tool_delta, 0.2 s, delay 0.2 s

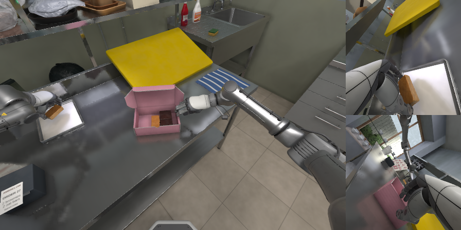R 46 560 499, -58 78 23, -81 -50 -32, 30, tips 15 28 134, 25 74 135, 7 73 136, -10 44 71. L -592 549 508, -33 93 12, -27 3 -96, 50, tips 11 -5 134, 17 -96 136, 7 -47 74, -11 -45 66. Base. Head 0 49. Camera 1478, 0 75 66, 100 0 0

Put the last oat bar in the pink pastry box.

R502498503501500500499t500500500i500496500m500500500r500500500 L594495455502499490485t500495501i499504500m500500500r500500501 B500500500 E501500
